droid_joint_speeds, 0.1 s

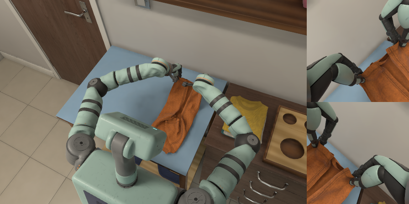R joints 90 38 -58 83 74 -87 89, 669 -37 128, 7 14 -99, 100 3 8, 0, tips 13 31 106, 19 42 106, 3 39 106. L joints 89 47 -59 84 79 -78 78, 676 88 128, 6 -14 -99, -99 11 -7, 0, tips 11 -33 105, 18 -42 106, 4 -43 105. Torso joints 161. Base. Camera -49 -249 1125, 45 32 -83, 46 -89 -10

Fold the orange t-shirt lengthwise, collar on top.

[0.02, 0.20, 0.03, 0.60, 0.07, -0.31, 0.47, 1.00, 0.000, 0.028, -0.009, -0.010, -0.015, -0.012, 0.000, 0.000, 0.000, -0.04, 0.30, 0.05, 0.68, -0.15, -0.13, 0.46, 1.00, 0.008, -0.013, -0.011, -0.007, 0.006, -0.009, -0.005, 0.010, -0.001, 0.000, 0.000, 0.000, 0.00]
